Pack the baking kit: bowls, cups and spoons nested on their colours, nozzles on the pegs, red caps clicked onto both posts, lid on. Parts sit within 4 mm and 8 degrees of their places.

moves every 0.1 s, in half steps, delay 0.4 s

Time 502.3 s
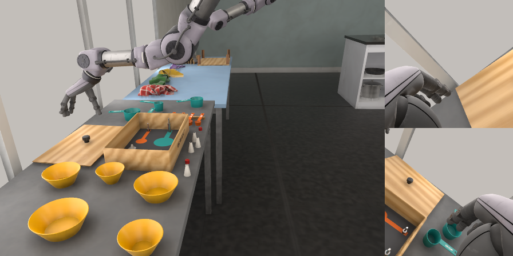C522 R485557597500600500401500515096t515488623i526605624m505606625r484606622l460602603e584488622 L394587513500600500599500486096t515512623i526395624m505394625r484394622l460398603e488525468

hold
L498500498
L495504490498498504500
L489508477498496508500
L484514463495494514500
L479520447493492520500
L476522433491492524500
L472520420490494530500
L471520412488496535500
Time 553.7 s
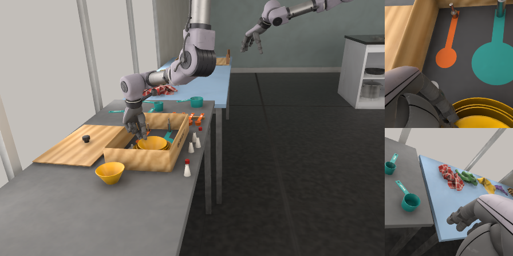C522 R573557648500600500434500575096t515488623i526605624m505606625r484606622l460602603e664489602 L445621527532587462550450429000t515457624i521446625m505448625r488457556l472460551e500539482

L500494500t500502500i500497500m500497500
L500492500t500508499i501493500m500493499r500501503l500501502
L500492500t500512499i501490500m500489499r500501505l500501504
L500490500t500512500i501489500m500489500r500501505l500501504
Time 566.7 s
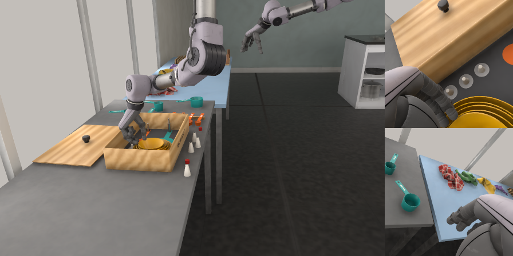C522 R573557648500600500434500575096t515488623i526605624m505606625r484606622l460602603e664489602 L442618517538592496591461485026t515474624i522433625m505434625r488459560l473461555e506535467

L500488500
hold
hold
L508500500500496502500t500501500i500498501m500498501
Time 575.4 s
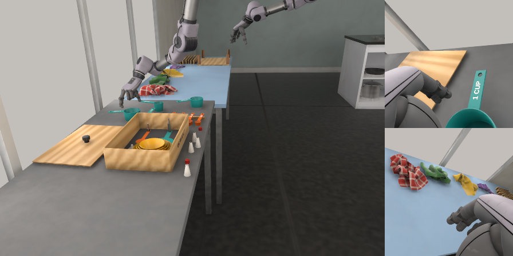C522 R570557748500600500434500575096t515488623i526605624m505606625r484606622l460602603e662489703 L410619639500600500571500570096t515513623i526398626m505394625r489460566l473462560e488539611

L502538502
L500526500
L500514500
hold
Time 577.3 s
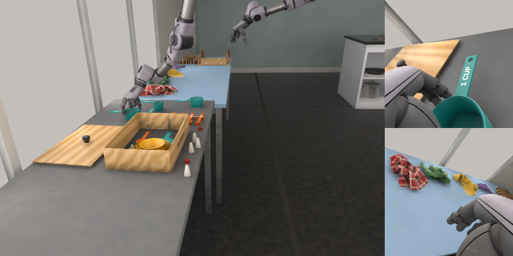C522 R570557748500600500434500575096t515488623i526605624m505606625r484606622l460602603e662489703 L410630639500600500571500570087t515506624i525403626m505404625r489460566l473462560e484537617

L500482500i500505501r500500497
L500464500r500500497l500500498
L502436500500504498500l500500498
L506410500500510500500r500500497l500500498
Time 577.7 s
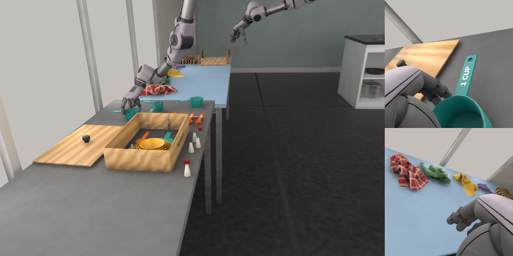C522 R570557748500600500434500575096t515488623i526605624m505606625r484606622l460602603e662489703 L410630639500600500571500570085t515503625i525402626m505403625r489460564l473462558e484537617

L512402503500518500500
L520412507498528500500r500499497l500499498
L524432509500534500500
L526460507500536500500
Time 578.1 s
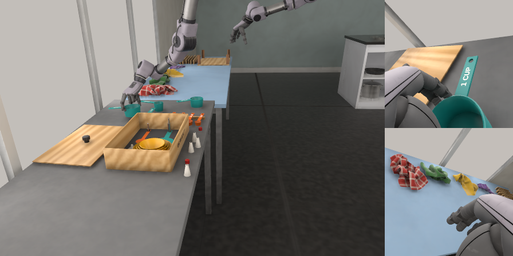C522 R570557748500600500434500575096t515488623i526605624m505606625r484606622l460602603e662489703 L411619639500600501573499569085t515503624i525403626m505404625r489460561l473462555e491540609

L526480507500538500500i500504500r500499499l500499498
L526492507500536500500
L526496507500536500500
L526498509500538500500
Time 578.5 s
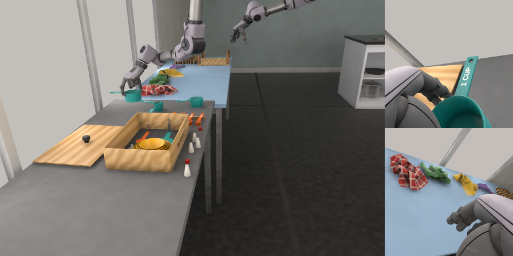C522 R570557748500600500434500575096t515488623i526605624m505606625r484606622l460602603e662489703 L414603640500600500584500554085t515503624i525403626m505404625r488459558l473461553e498541602

L526500509500538500500
L526502507502536500500
L526500507502536500500
L526498507500536500500
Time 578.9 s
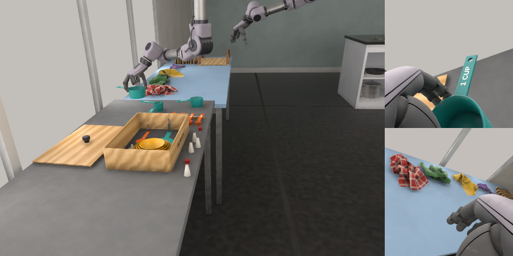C522 R570557748500600500434500575096t515488623i526605624m505606625r484606622l460602603e662489703 L421600642500600500597500525085t515503624i525403625m505404625r488458557l472460551e508541595

L526500507500536500500
L522500507500534500500
L516500505502526500500
L510500503502516498500
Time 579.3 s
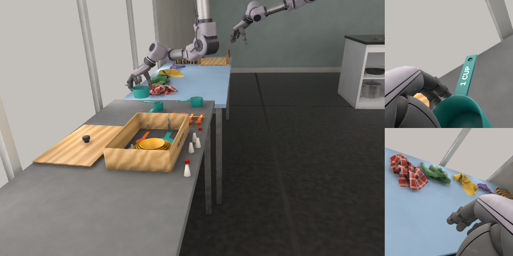C522 R570557748500600500434500575096t515488623i526605624m505606625r484606622l460602603e662489703 L426600644500600500600500500085t515503624i525403625m505404625r488458557l472460551e512540591

L506500500500508498500
L502498502500502500500
hold
L500500500
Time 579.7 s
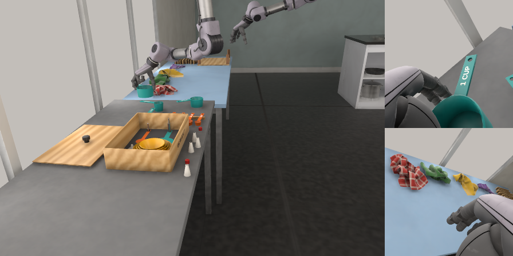C522 R570557748500600500434500575096t515488623i526605624m505606625r484606622l460602603e662489703 L430600645500600500597500476085t515503624i525403625m505404625r488458557l472460551e516539587

B499501501
B495505505
B486512514
B476521525
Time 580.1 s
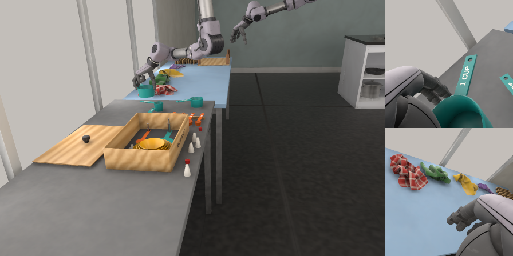C522 R570557748500600500434500575096t515488623i526605624m505606625r484606622l460602603e662489703 L431600646500600500596500472085t515503624i525403625m505404625r488458557l472460551e516539587

B468528534
B461534541
B455538546
B452540549
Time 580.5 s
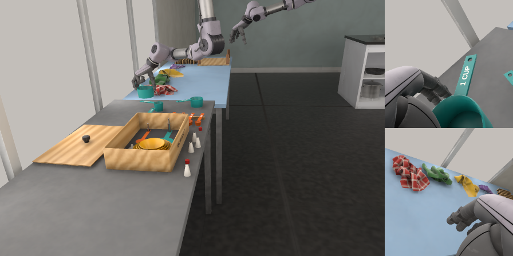C522 R568557746500600500433500574096t515488623i526605624m505606625r484606622l460602603e660489701 L431600640500600500597500474085t515503624i525403625m505404625r488458557l472460551e517539582

B453539549
B456537546
B460533541
B466529536
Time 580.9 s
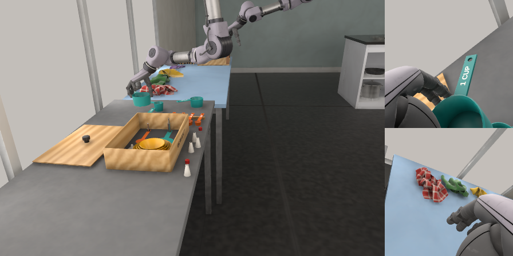C522 R555557725500600500424500565096t515488623i526605624m505606625r484606622l460602603e651488692 L431600603500600500599500486085t515503624i525403625m505404625r488458557l472460551e524539557

B475522527
B484514518
B494506507
hold
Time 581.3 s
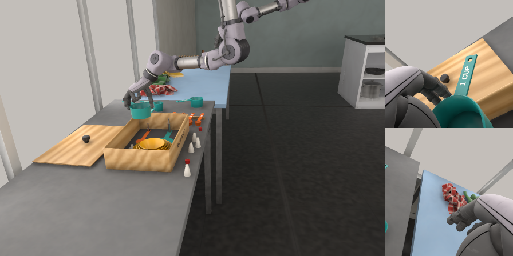C522 R542557698500600500416500554096t515488623i526605624m505606625r484606622l460602603e643489680 L438600560500600500600500500085t515503624i525403625m505404625r488458557l472460551e536539527

hold
hold
hold
hold
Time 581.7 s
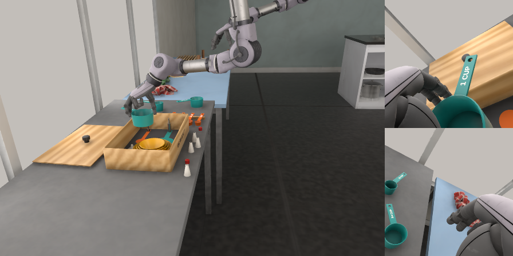C522 R538557686500600500413500549096t515488623i526605624m505606625r484606622l460602603e640489674 L442600542500600501600500506085t515503624i525403625m505404625r488458557l472460551e542539516

L504500502500504500500
L506502504500512500500
L512506509500520500500
L517508511500528500500
L521510513500532500500
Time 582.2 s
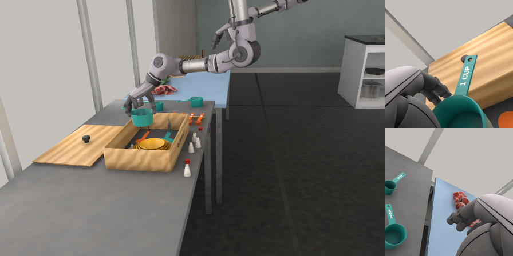C522 R538557687500600500413500549096t515488623i526605624m505606625r484606622l460602603e640489674 L442600543500600500600500506085t515503624i525403625m505404625r488458557l472460551e541539516

L519510513500532500500
L519510513502534500500
L521508513502536500500
L521508513500534500500
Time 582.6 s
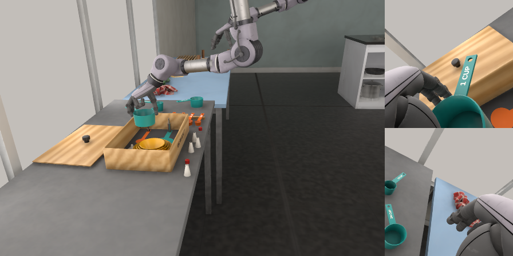C522 R538557687500600500413500549096t515488623i526605624m505606625r484606622l460602603e640489674 L444601545500600500600500491085t515503624i525403625m505404625r488458557l472460551e543539515

L521510515500534500500
L519510513500534500500
L519508513500534500500
L521508513502534500500
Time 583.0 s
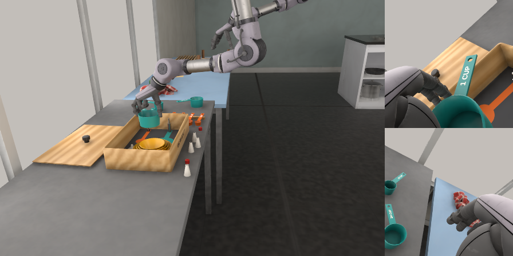C522 R538557687500600500413500549096t515488623i526605624m505606625r484606622l460602603e640489674 L449603548500600500594500466085t515503624i525403625m505404625r488458557l472460551e546538512

L521510513502534500500
L519510513500534498500
L519510515500534498500
L517510513500530500500
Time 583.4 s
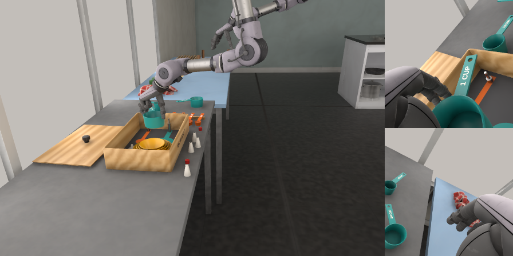C522 R538557687500600500413500549096t515488623i526605624m505606625r484606622l460602603e640489674 L453606551500600500582500443085t515503624i525403625m505404625r488458557l472460551e546537510

L516512509500524500500
L508516506500514500500
L502518502
L502512500
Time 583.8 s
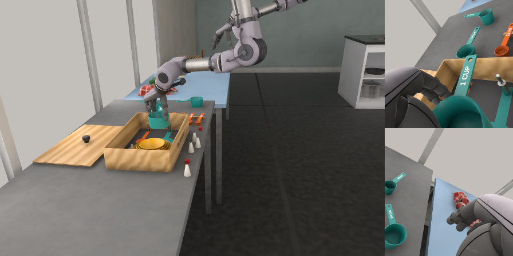C522 R538557687500600500413500549096t515488623i526605624m505606625r484606622l460602603e640489674 L458608554500600500564500423085t515503624i525403625m505404625r488458557l472460551e544537507

hold
hold
Lt500493501i500505501r500499500
hold
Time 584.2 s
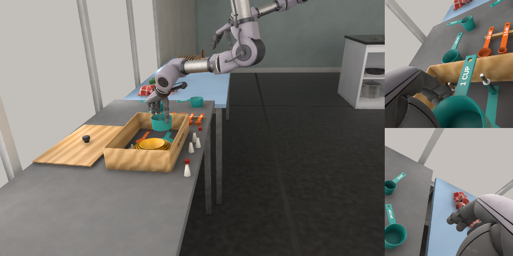C522 R538557687500600500413500549096t515488623i526605624m505606625r484606622l460602603e640489674 L460611556500600500555500416085t515503624i525403625m505404625r488458557l472460551e543538508

hold
L498500502
L498500502500502500500
hold
hold
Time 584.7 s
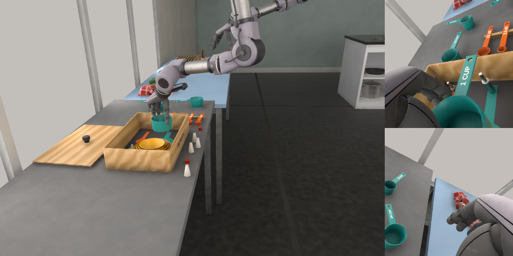C522 R538557687500600500413500549096t515488623i526605624m505606625r484606622l460602603e640489674 L460612556500600500555500416085t515503624i525403625m505404625r488457557l472460551e543538508

L500504500
L502508498502498498500
L502510498
L502512496
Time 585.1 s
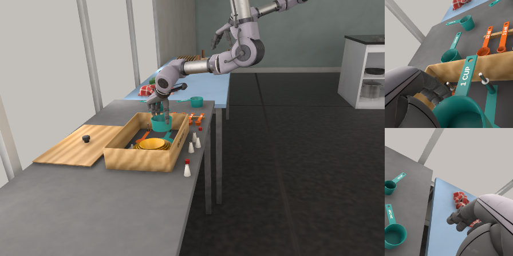C522 R538557687500600500413500549096t515488623i526605624m505606625r484606622l460602603e640489674 L460612556500600500554500416085t514503624i525403626m505404625r488457557l472460551e543538508

L502520498
L500528498
L500530500
L500530500
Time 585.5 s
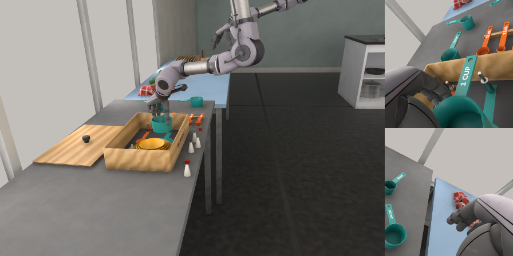C522 R538557687500600500413500549096t515488623i526605624m505606625r484606622l460602603e640489674 L460613556501600501555500416085t514503624i525403626m505404625r488457557l472460551e542538508

L500526500
L500518500
L500508502
hold
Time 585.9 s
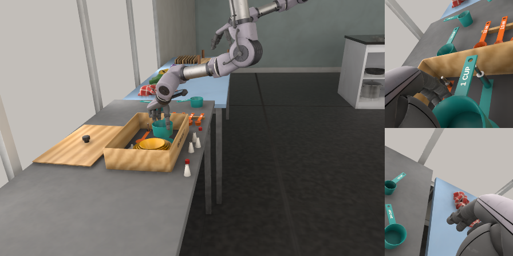C522 R538557687500600500413500549096t515488623i526605624m505606625r484606622l460602603e640489674 L461619555501600501555500416085t514503624i525403626m505404625r488457557l472460551e541538509

L500500500
hold
L500502500
L500510500
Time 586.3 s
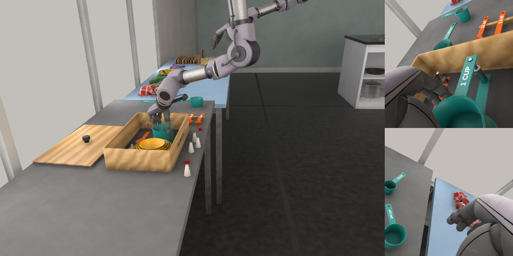C522 R538557687500600500413500549096t515488623i526605624m505606625r484606622l460602603e640489674 L461623555501600501555500416085t514503624i525403626m505404625r488457557l472460551e539539510

L500518500
L500518500
L500516500
L500508500
hold
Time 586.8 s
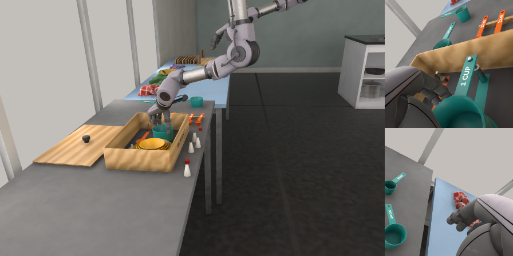C522 R538557687500600500413500549096t515488623i526605624m505606625r484606622l460602603e640489674 L461624555501600501555500416085t514503624i525403626m505404625r488457557l472460551e539539510

hold
R494510504502504500500 L500500500t501496500i500502500m500502500
R486522501500506500500 L500502500t500499500i500501500m500501500
R474536493498508500500 Lt501500500i500499500m500499500
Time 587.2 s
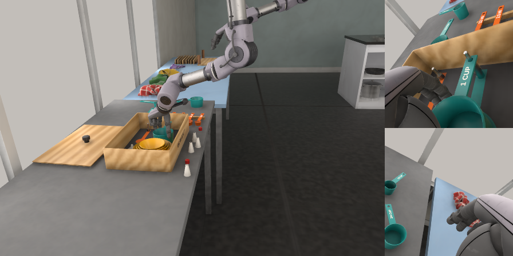C522 R538557687500600500413500549096t515488623i526605624m505606625r484606622l460602603e640489674 L461628555501600501555500416085t514503624i525403626m505404625r488457557l472460551e538539511

R466548500502510500500 Li500499500m500499500
R456560496500514500500 L498502498t500501500i500499500m500498500
R448574495500518500500 Li500498500m500498500
R444582497502520500500 L500498502t500505500i500496500m500495500
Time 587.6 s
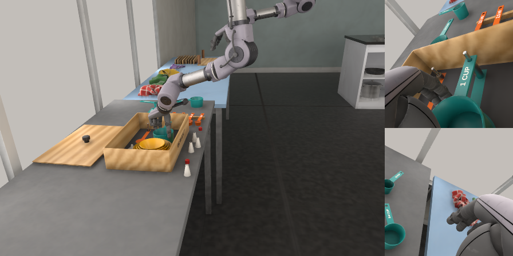C522 R537560687500600500414500551096t515488623i526605624m505606625r484606622l460602603e639503662 L461628555501600501555500416086t515504624i525403625m505404625r488457557l472460551e538539511

R440588497502520500500 L500486500t500506499m500494500r500502504l500501504
R438592497500522500500 L500472500t500504500i500496500r500501505l501502505
R438590497500522500500 L498446498r500501505l501502506
R440590497502522500500 L498420492500498498500r500501505l500501504
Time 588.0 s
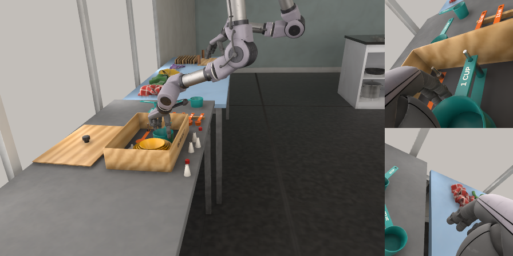C522 R528573687500600500420500560096t515488623i526605624m505606625r484606622l460602603e619531634 L461628555501600501555500416089t515506624i525401625m505402625r488457557l472460551e537539511

R440590497502522500500 L491406481500492498500r500501504l500500503
R442588499502520500500 L484406471500488500500r500501503
R452572499502518500500 L474412459500484500500
R470548498502512500500 L465422444500478500500
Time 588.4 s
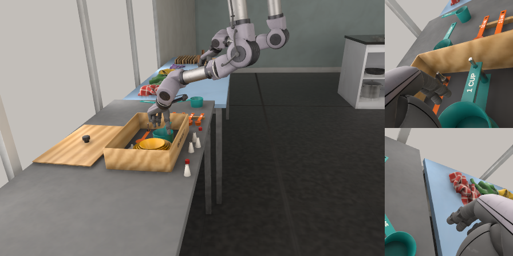C522 R514593686500600499430501572096t515488623i526605624m505606625r484606622l460602603e595540619 L460621555501600501555500417096t515510624i526396625m505396625r488458561l473462556e540538509

R486526501502506500500 L458438428500470500500r500500501
L452456419500466500500
L450474417500466500500
R502500500 L450488417500466500500
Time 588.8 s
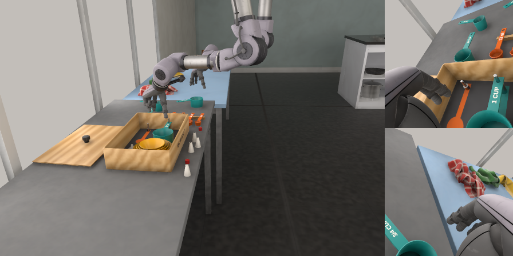C522 R501611685501600499442501581096t515488623i526605624m505606625r484606622l460602603e578541618 L457601549501600501562500422096t515510623i526396625m505396625r489460565l473462559e543535499

L462496434498472500500
L474498457498482502500
L487502477500490502500
hold
